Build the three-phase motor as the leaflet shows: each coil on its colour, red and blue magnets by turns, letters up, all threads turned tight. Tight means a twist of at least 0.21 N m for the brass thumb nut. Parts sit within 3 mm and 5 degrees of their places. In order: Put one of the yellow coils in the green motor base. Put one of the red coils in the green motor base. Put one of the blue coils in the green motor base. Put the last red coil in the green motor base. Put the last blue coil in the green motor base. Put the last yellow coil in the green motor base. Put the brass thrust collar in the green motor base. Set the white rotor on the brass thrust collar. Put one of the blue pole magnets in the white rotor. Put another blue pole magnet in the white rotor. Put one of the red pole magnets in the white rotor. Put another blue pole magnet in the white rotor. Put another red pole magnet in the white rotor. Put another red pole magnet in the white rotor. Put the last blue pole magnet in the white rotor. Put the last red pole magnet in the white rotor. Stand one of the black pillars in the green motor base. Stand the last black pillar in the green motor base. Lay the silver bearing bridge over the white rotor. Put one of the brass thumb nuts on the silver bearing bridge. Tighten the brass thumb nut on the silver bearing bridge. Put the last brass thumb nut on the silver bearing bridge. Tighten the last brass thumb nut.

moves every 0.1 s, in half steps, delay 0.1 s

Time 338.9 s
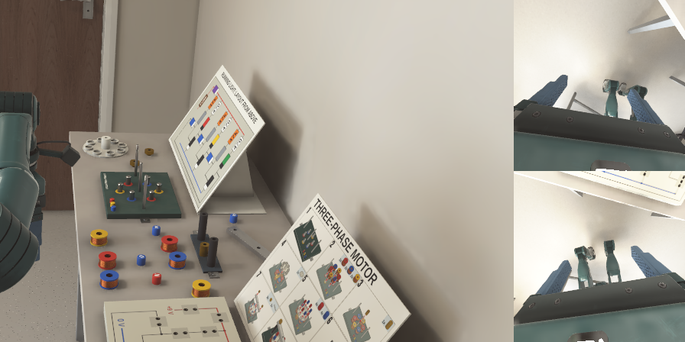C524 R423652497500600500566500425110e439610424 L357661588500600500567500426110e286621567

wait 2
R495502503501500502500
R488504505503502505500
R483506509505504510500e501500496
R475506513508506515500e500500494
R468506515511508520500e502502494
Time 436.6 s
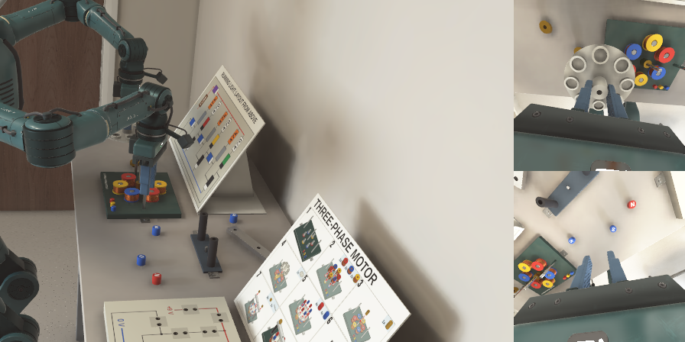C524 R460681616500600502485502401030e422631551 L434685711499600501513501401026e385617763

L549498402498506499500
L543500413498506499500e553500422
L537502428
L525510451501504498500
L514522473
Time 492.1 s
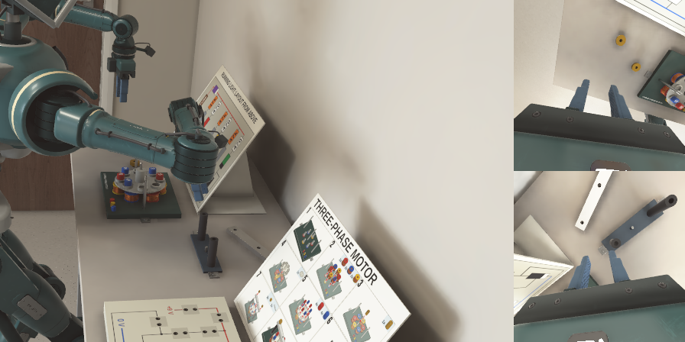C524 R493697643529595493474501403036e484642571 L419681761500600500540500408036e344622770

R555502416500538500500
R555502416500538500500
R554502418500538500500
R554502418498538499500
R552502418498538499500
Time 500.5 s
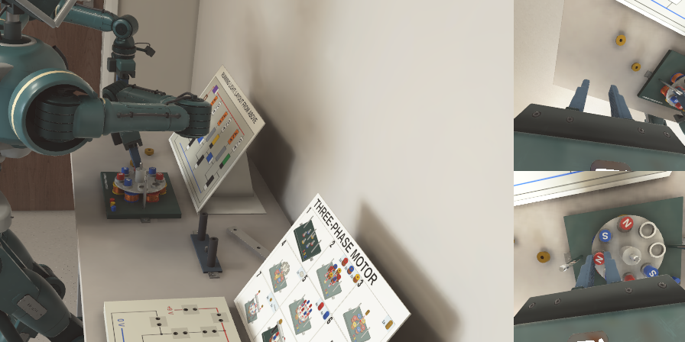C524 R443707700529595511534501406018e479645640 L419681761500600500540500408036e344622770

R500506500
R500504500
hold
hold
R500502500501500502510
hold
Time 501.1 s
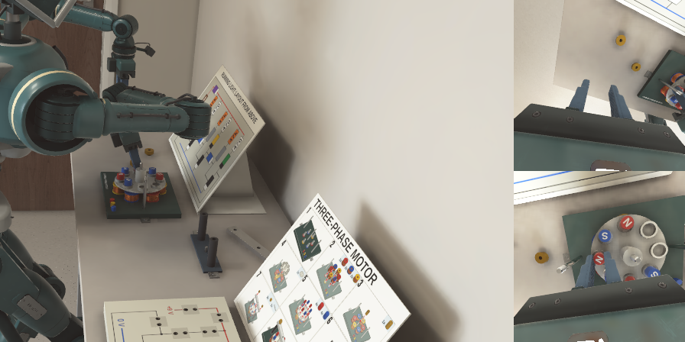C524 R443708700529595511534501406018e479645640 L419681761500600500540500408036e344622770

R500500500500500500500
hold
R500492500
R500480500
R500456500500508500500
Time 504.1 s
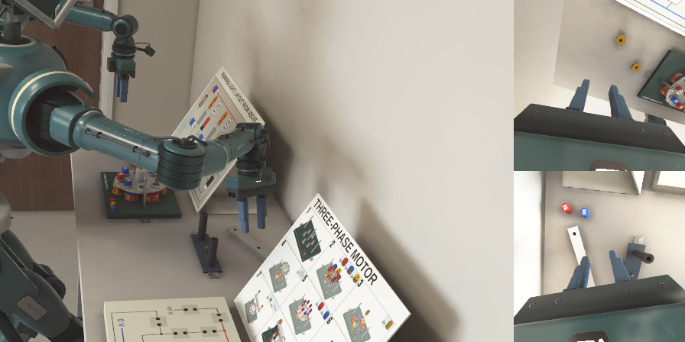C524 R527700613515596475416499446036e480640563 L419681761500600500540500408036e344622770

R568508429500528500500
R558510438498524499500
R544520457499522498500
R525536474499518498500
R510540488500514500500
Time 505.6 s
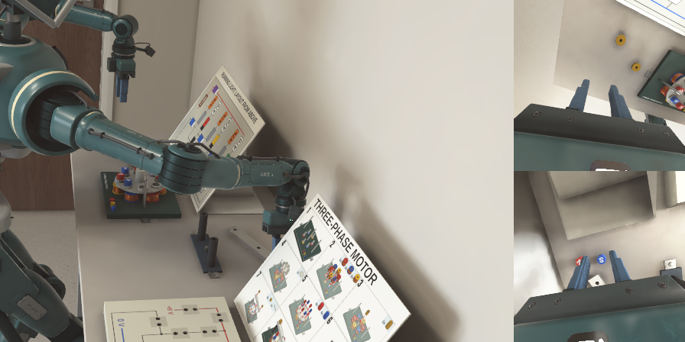C524 R543712597507596471403499474036e482644567 L419681761500600501540500408036e344622770

R498540508
R499534504
R499524502
Re501496502
R500504500
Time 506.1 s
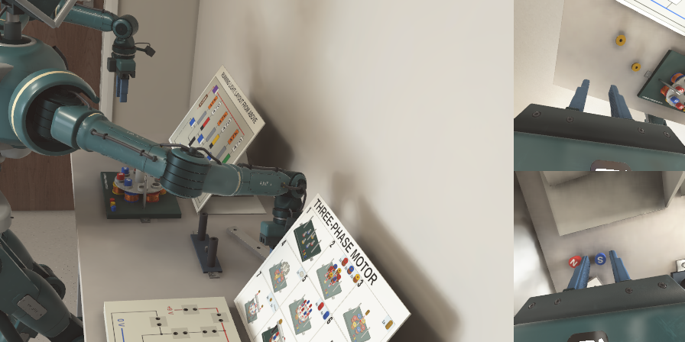C524 R543720599507596471403499474036e483646569 L419681761500600501540500408036e344622770

hold
R498500499500500500464
hold
R500500500
hold
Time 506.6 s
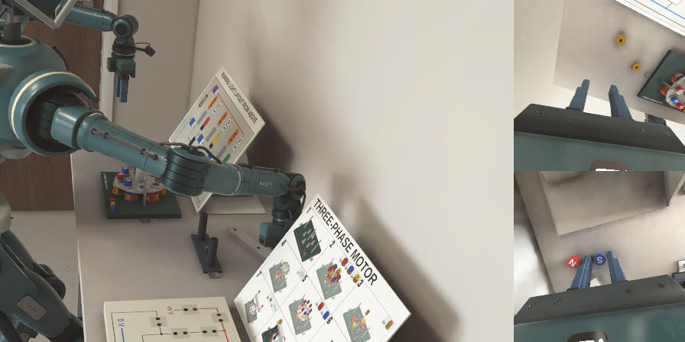C524 R543720599507595471403499474020e483646569 L419681761500600500540500408036e344622770

hold
hold
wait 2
R500486500500496500500
R499472502500492500500
R492468512500490500500
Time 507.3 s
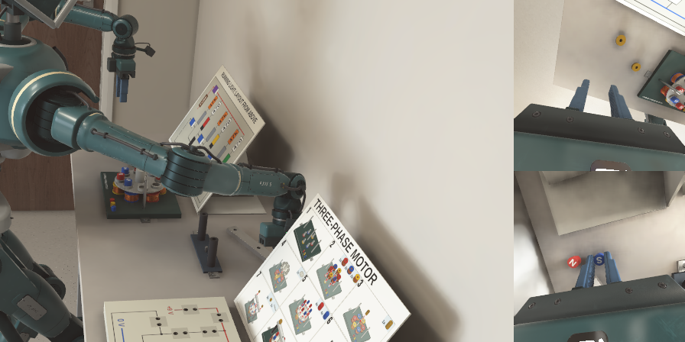C524 R543718599508595471404499472018e483645568 L419681761500600500540500408036e344622770

R481472530500488500500
R465478554500480500500
R452482575500474500500
R444486588500470500500
R441488591500470500500e510496522
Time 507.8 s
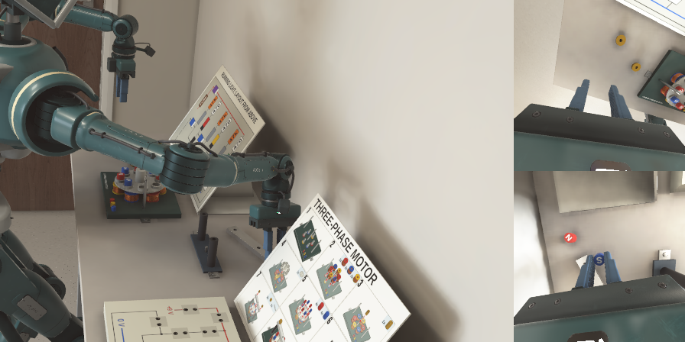C524 R534712612513595473410500456018e483644568 L419681761500600500540500408036e344622770

R439488592502470501500e514492529
R437486592502470501500
R435486589500470500500
R431484588500470500500
R429486583499470502500
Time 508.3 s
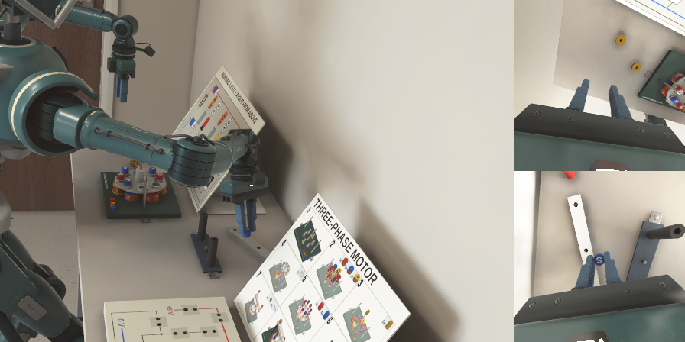C524 R517708636521595478426500432018e487643577 L419681761500600501540501408036e344622770

R426488580499470502500e515496548
R422488577502470501500e513490552
R419486574502470501500
R416484571500468500500
R411486567500468500500
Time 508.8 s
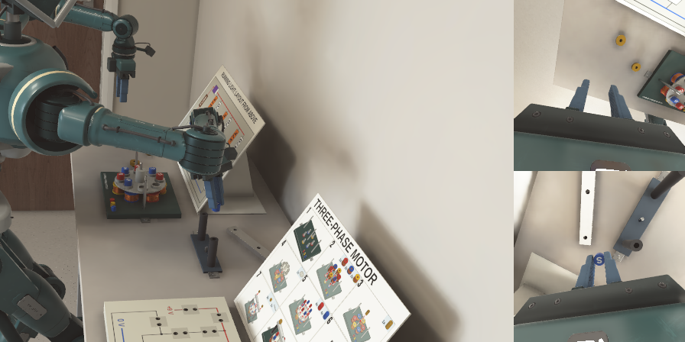C524 R496704656526595485448500415018e490642592 L419681761500600501540501408036e344622770

R409486564500470500500
R408486562502470501500e501498573
R408486562502470501500e496496580
R411486559500472500500e494496582
R422490551500474500500e489498576
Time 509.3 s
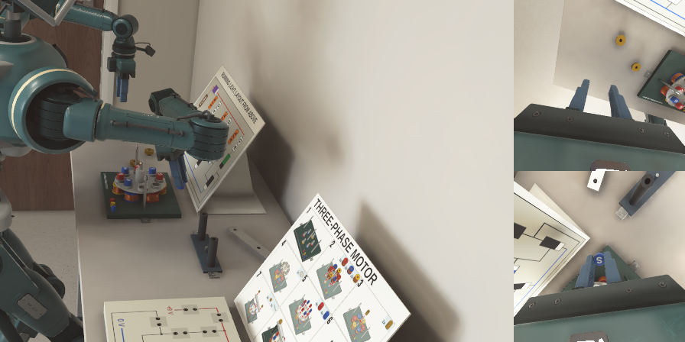C524 R471701673529595493474501403018e489642613 L419681761500600501540501408036e344622770

R437492542500478500500e487498563
R458504527502484501500e490502541
R476520516501488502500
R489526507499492502500
R498522501500496500500
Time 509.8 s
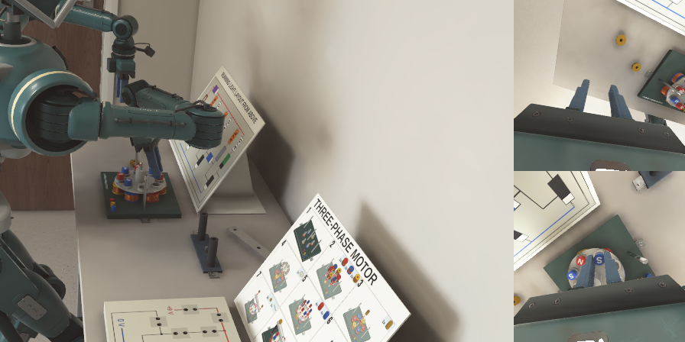C524 R458702681530595498490501400018e487643623 L419681761500600500540500408036e344622770

R500514500
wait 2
R500500500
hold
R502502501
R504504501
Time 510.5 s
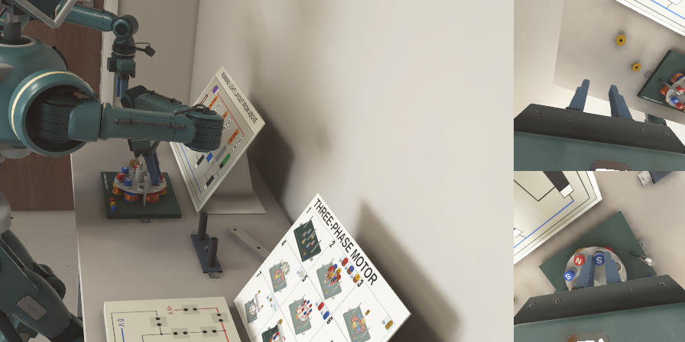C524 R458704681530595498491501400018e487645623 L419681761500600500540500408036e344622770

hold
R500504500
R500506500
R500508500
R500508500
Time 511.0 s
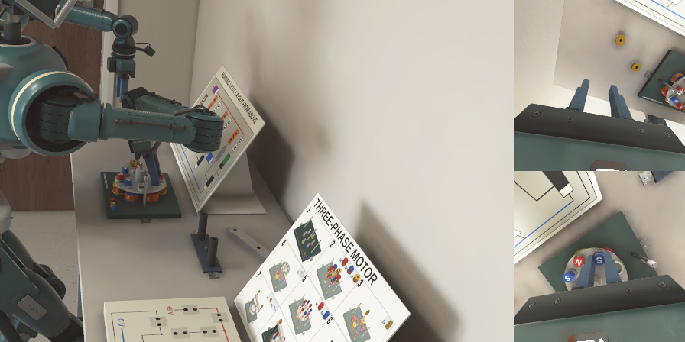C524 R458706681530595498491501400018e487645623 L419681761500600500540500408036e344622770

R500510500
R500510500
R498508499
R500504500
R500502500
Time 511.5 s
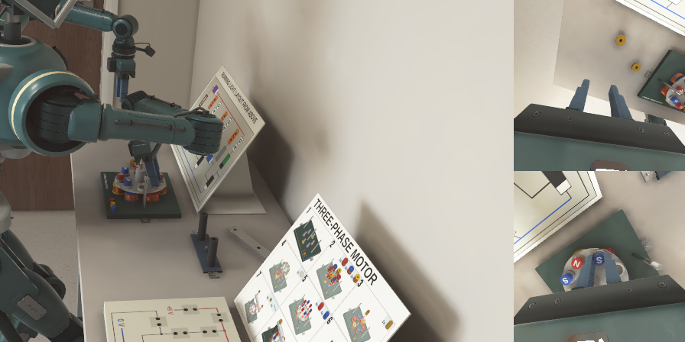C524 R458708681530595498491501400018e487646623 L419681761500600500540500408036e344622770

hold
hold
R500500500500500500510
hold
hold
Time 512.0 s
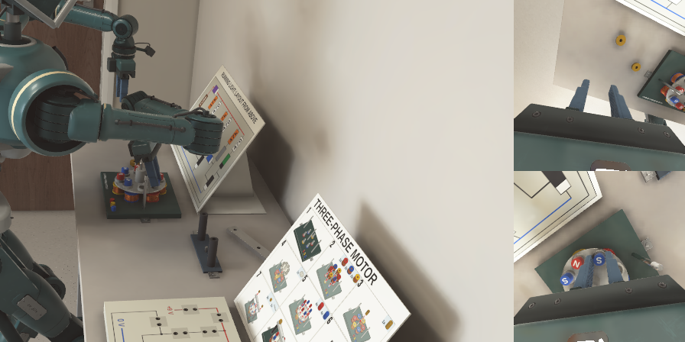C524 R458708681530595498491501400028e487647623 L419681761500600500540500408036e344622770

hold
R500494500
R500480500
R502464499500504500500
R503448497498510499500
R514450488500516500500
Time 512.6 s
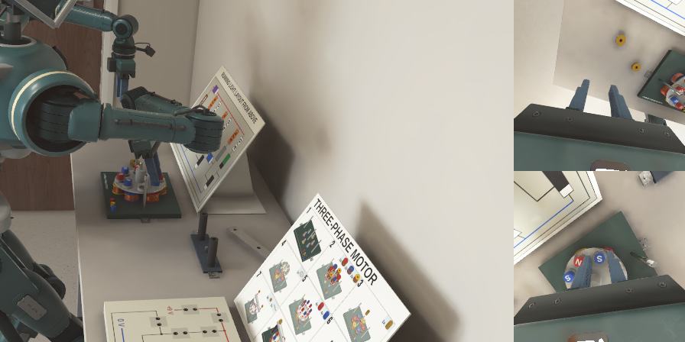C524 R458703681530595498489501401028e487643623 L419681761500600500540500408036e344622770

R533468473500516500500
R554488454500518500500e512488439
R569498439500522500500e511490422
R577502431500526500500e508494411
R580504428498526501500e505494409
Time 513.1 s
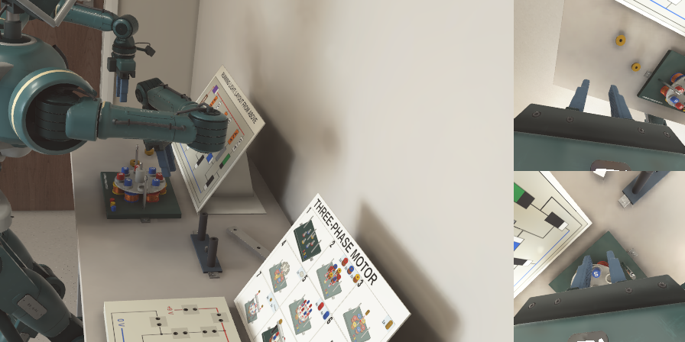C524 R471697670529595493472501404028e490640605 L419681761500600500540500408036e344622770

R580502428498526501500
R580500430500526500500
R580500430500526500500
R580504430498526499500
R580502430498526499508
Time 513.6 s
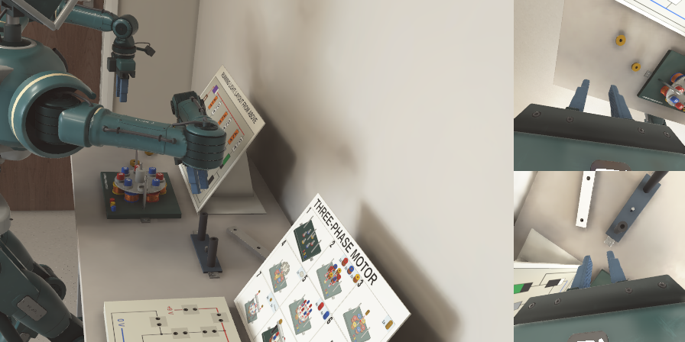C524 R493697652525596485449500414028e488640584 L419681761500600500540500408036e344623770

R580502430500526500500e483494445
R580502430500526500500e484492451
R580502430499526498500e485494460
R580502430498526499500
R579500432500526500500
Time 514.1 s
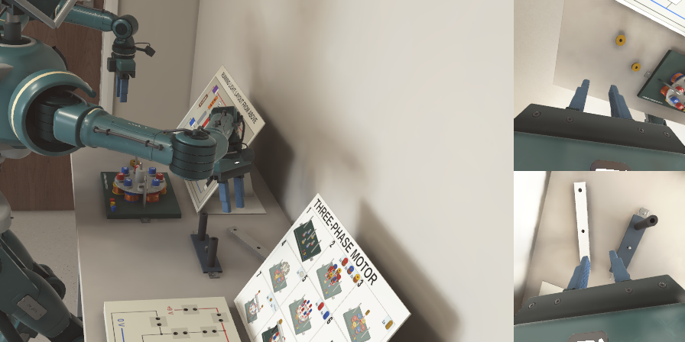C524 R515698633521595479430500428036e485639571 L419681761500600500540500408036e344622770

R577502431500526500500
R580502430498526499500
R580502430498526499500
R579502432501526498500
R579500434501526498500e505494510
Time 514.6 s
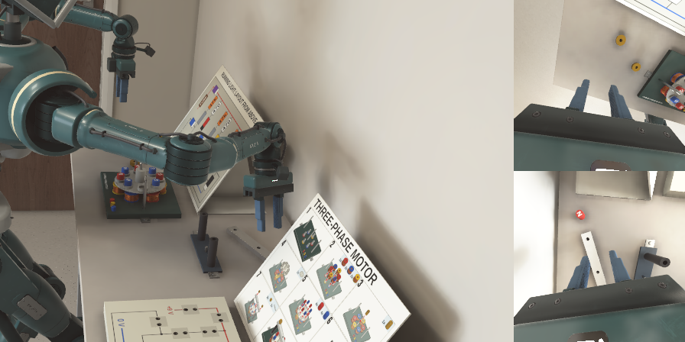C524 R537698615515596474415499448036e484640569 L419681761500600500540500408036e344622770

R576500435501524498500
R567506443498522499500
R553518456498518499500
R535534473499516498500
R518550489501514498500
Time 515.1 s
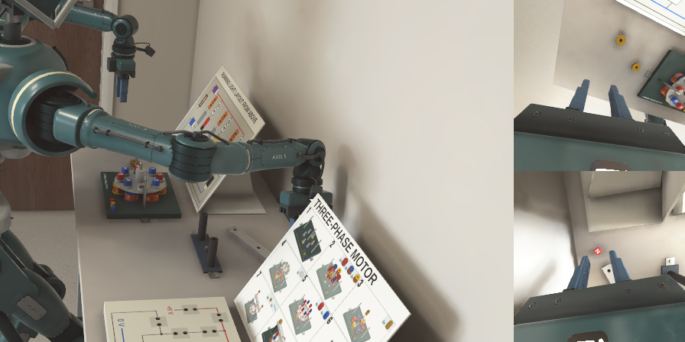C524 R554701600509596472406499466036e486641576 L419681761500600501540500408036e344622770

R505550497500512500500
R500538500500508500500
R500520500
R499508502
hold
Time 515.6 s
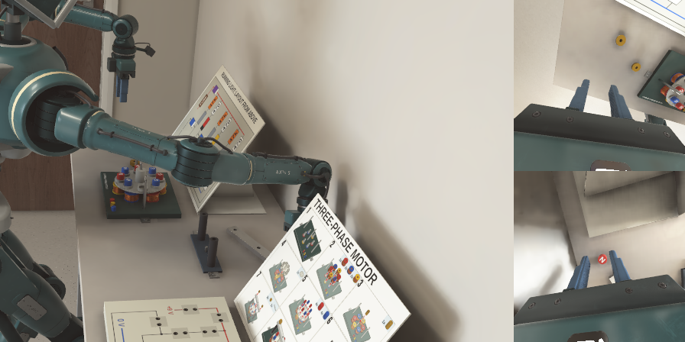C524 R555710598507596471404499474036e487645578 L419681761500600501540500408036e344622770

R500500500
hold
R499506502
R496514507
R495526509
R496536507
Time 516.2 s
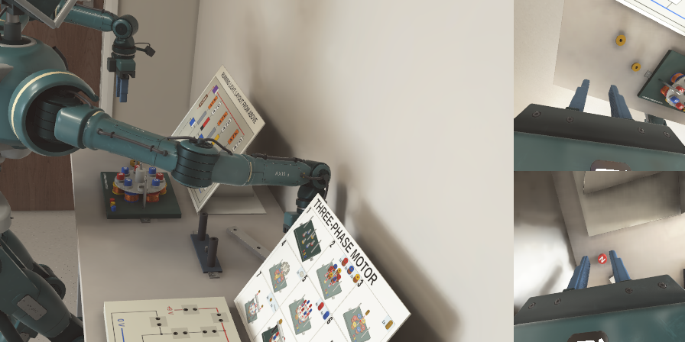C524 R555713600507596471404499474036e487646579 L419681761500600500540500408036e344622770

R496538505
R499528504
R499516502
R500506500
hold
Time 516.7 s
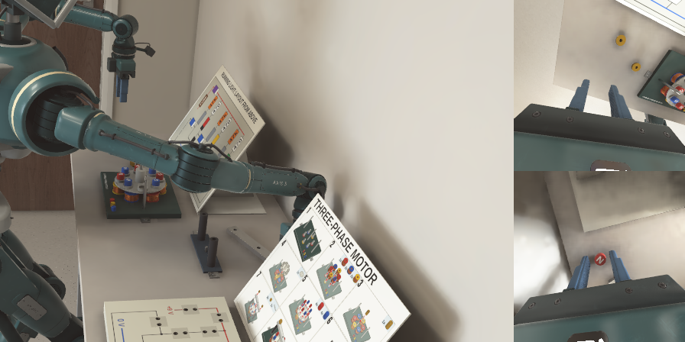C524 R554720600507596471404499474036e487649580 L419681761500600500540500408036e344622770

R500500500500500500464
hold
hold
hold
hold
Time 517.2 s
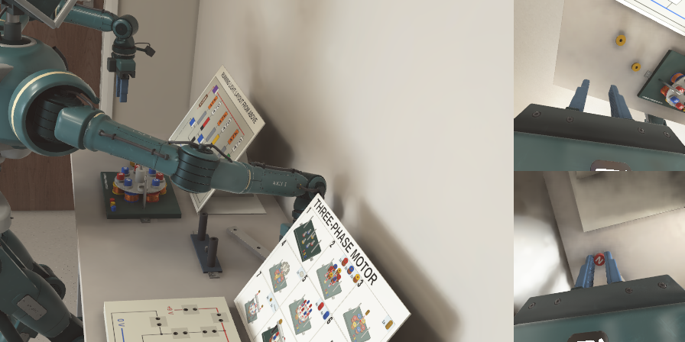C524 R554720600507596471404499474019e487649580 L419681761500600500540500408036e344622770

hold
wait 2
R500486500500498500500
R500470500500494500500
R494454505500488500500e494472477
R483448514500482500500
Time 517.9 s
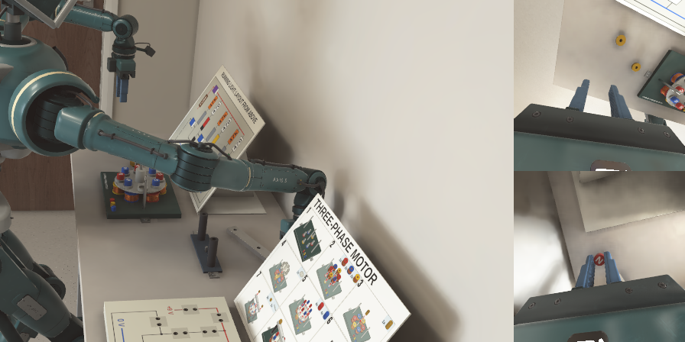C524 R554714601509596472405500469018e487646578 L419681761500600500540500408036e344622770

R460458530500476500500
R438470546500472500500
R422478556500468500500
R416478562502466501500
R414478562499466502500
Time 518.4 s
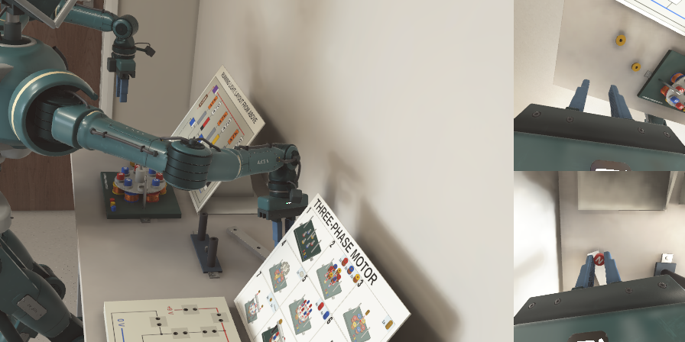C524 R537706613517595475417501445018e483642567 L419681761500600500540500408036e344622770

R414478564499466502500e495486488
R413478566502466501500
R413478566502466501500
R414478564499466502500
R414478564499466502500
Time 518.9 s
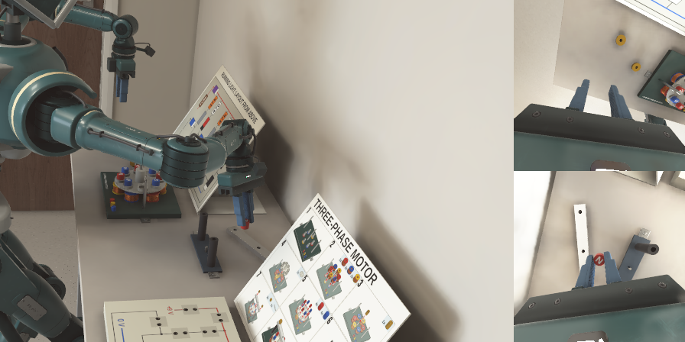C524 R514700629524595482438501421018e483640567 L419681761500600500540500408036e344622770

R413478566499466502500
R413480566500466500500e518488537
R413478566502466501500
R413478566502466501500
R414478564499466502500
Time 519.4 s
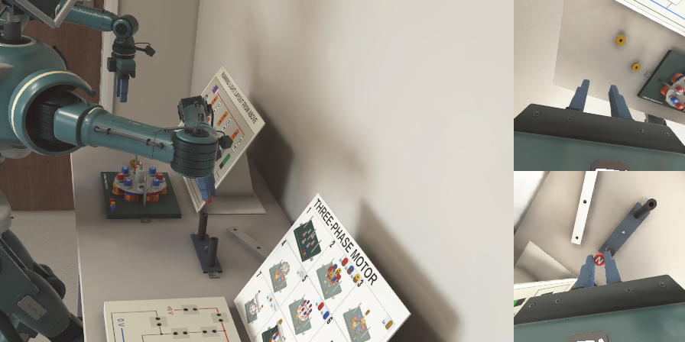C524 R490694647529595491466501406018e487638578 L419681761500600501540501408036e344622770

R414478564499464502500
R413478566500464500500
R413478566500466500500e512482591
R413478566500466500500
R416480562502466501500
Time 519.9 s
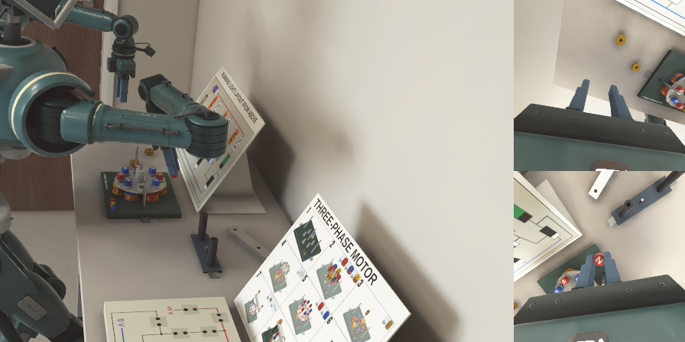C524 R466688664530595500498500400018e490635600 L419681761500600500540501408036e344623770

R422488558502470501500
R432502551500472500500
R454532536500474500500
R472560523501474502500
R487572509501476502500
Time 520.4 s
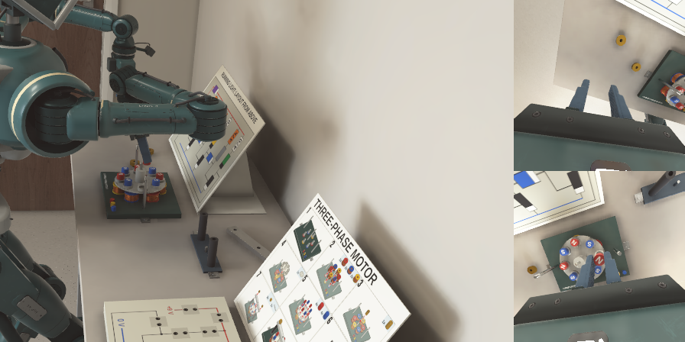C524 R451693675529595508524501403018e488638618 L419681761500600501540500408036e344623770

R495568503500478500500e502530494
R500552500500486500500
R500532500
R500516500
R500504500
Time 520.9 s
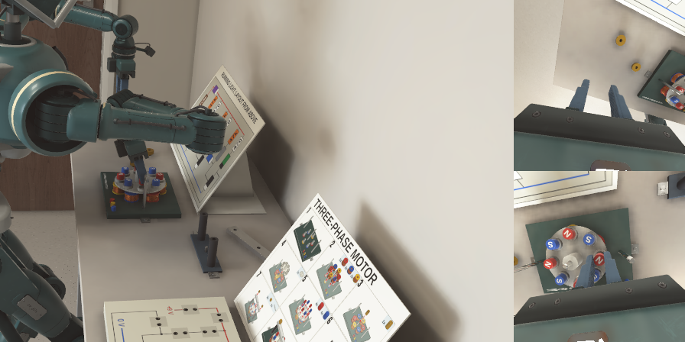C524 R450705675528595511534501406018e488644617 L419681761500600500540500408036e344622770

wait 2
R500500500
R500504500500498500500
R500506500
R501508498
R500508500
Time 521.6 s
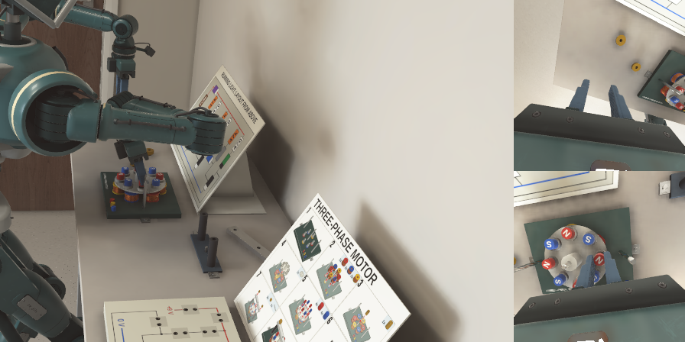C524 R450705675528595511535501406018e488644617 L419681761500600500540500408036e344622770

R500510500
R499508502
R498508499
R498508499
hold
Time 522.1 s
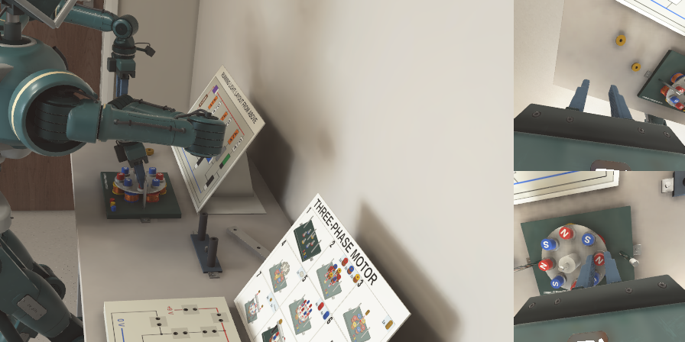C524 R450708675528595511535501406018e488646617 L419681761500600500540500408036e344622770

hold
hold
R500500500500500500510 L500488500
R500498500 L499476502
R500486500 L492472512
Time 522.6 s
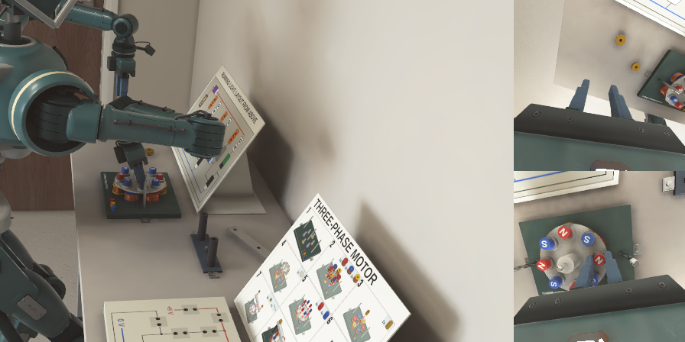C524 R450708675528595511535501406028e488646617 L419678761500600500540500408036e344621770

R500470500 L482480526
R500444500497496503500 L470492543
R500420500496494507500 L465502552
R506412494495492509500e505446476 L470512545e477510499
R515420486495492509500 L481518530
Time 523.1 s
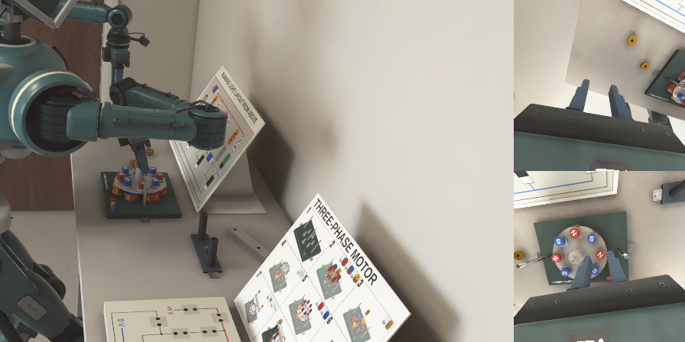C524 R450692675524597510539500408028e489637614 L412677771500600500540500408036e337624770

R535444469495492509500 L492520514
R552472453495492509500 L496520505
R566498441495490511500 L500512500500500500500
R574514435493490510508
R577520431493490510500
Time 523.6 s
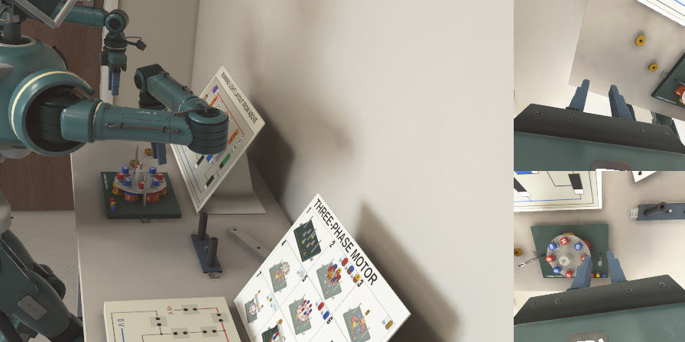C524 R465685662514599507546500411029e490635590 L411681773500600500540500408036e335625770

R577520431495490511500
R578520430495490511500
R575520431495490511500
R569518437493492510500
R562516446493492508500
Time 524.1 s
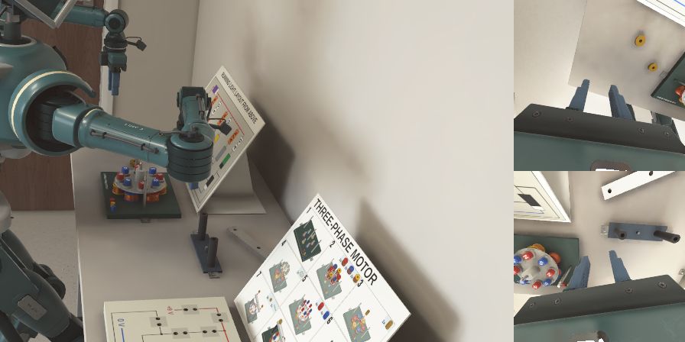C524 R486690644504600503554501416036e483639567 L411681773500600500540500408036e335625770

R546520460496494507500e486500471
R529524473496496505500e492500485
R514522490498496501500e497504495
R503522497e500504500
R500512500500500500500 L500502500
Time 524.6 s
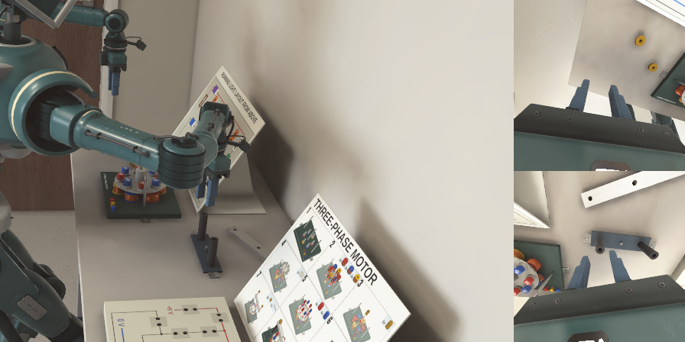C524 R493696638500600501557501418036e481640564 L411681773500600500540500408036e335625770

hold
R500500500
hold
R500502500
R500510500
R502520501
R502530499
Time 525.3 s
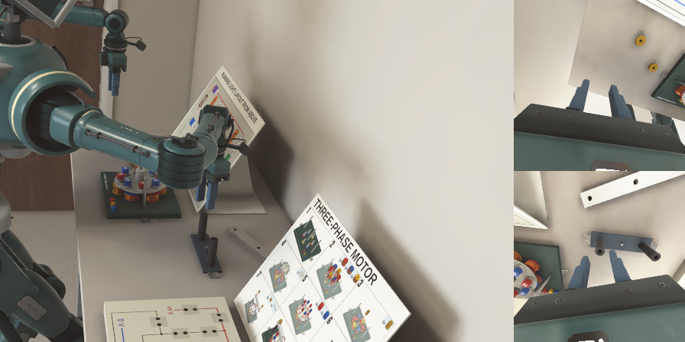C524 R493698638500600501557501418036e481640564 L411681773500600500540500408036e335625770

R502538499
R502542501
R500540500
R500530500
R500520500
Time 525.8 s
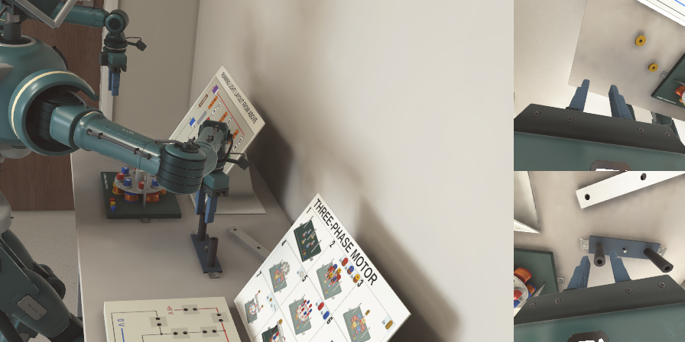C524 R493708638499600501557501418036e481643564 L411681773500600500540500408036e335625770

hold
hold
R500500500
R500500500500498500464
hold
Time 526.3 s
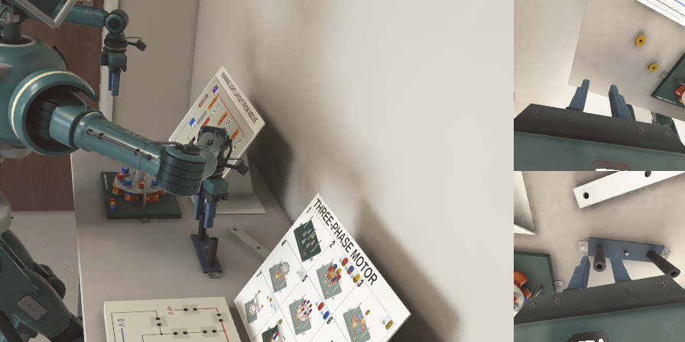C524 R494710638500600501557501418033e481644564 L411681773500600500540500408036e335625770

hold
hold
hold
hold
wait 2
R500488500
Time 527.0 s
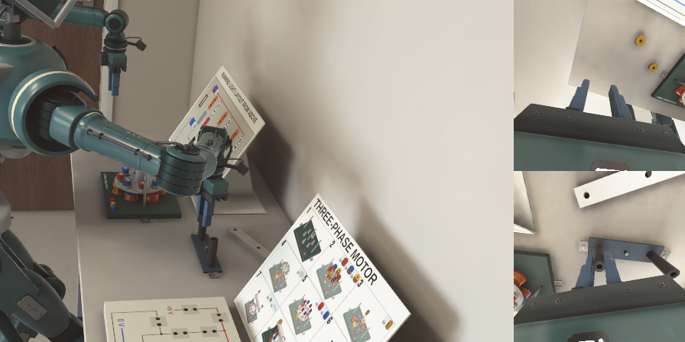C524 R494710638500600501558501418018e481644564 L411681773500600500540500408036e335625770

R500474500
R500460500
R499454502
R490458514
R478468531
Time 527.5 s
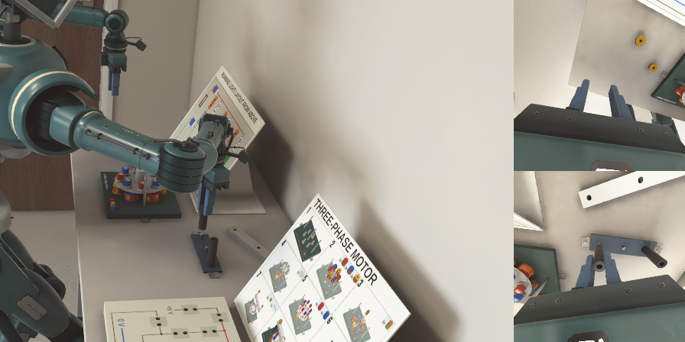C524 R493700639500600501558501418018e481641564 L411681773500600500540500408036e335625770

R462474555
R450474575e532488568
R443474583
R441472584
R441472584
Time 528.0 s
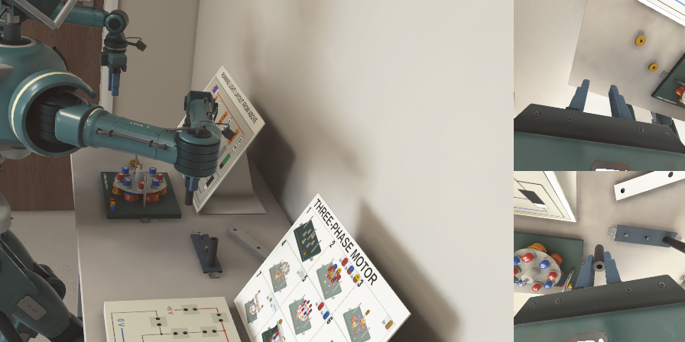C524 R479693658499600500558501418018e488639583 L411681773500600500540500408036e335625770

R442472587
R440474586
R440474586e502484603
R440474586e493476605
R443474585502502499500e488480601 Le498498499
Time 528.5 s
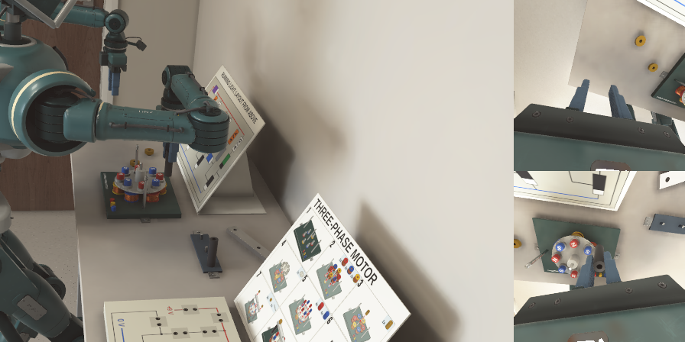C524 R463686681499600500558501418018e490635610 L411681773500600500540500408036e335625770

R441474584e481486599
R441472584e472480600 L500498500
R441474584
R444474581
R452478569
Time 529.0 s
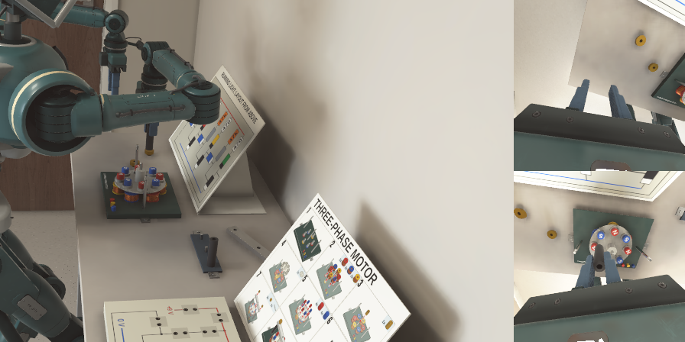C524 R446679703499600500557501418018e481631636 L411681773500600500540500408036e335625770

R463486554
R477502535
R488518519
R496526507
R499522502
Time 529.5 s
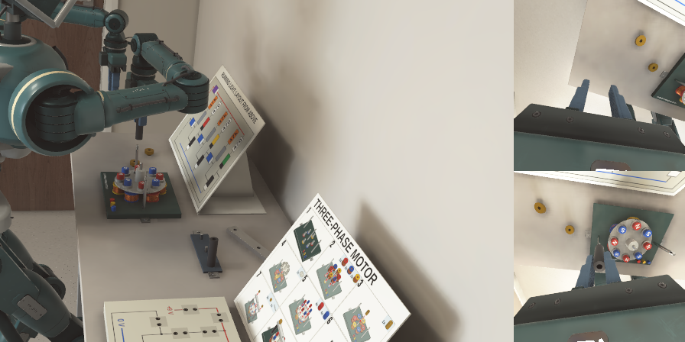C524 R440680711499600501557501418018e476632645 L411681773500600500540500408036e335625770

R500512500
hold
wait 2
R500502500
R498504499498498499500
R498504499
